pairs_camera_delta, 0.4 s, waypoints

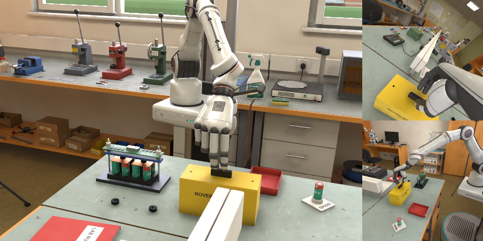R 121 122 1216, -1 96 29, -31 27 -91, 25, tips 21 43 176, 34 90 178, 9 89 178, -14 57 94, -30 55 84. Base. Camera 686, 2 -94 -33

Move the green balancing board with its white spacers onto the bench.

position x=-118 y=-43 z=+68 rotation rx=+1.5 ry=-0.3 rz=+0.7 grip=+1 thumb thumb_x=+0 thumb_y=+0 thumb_z=+0 index index_x=+0 index_y=+1 index_z=+0 middle middle_x=+0 middle_y=+0 middle_z=+0 ring ring_x=+0 ring_y=+0 ring_z=+0 little little_x=+0 little_y=+0 little_z=+0 | base forward=+0 left=+0 turn_left=+0.0
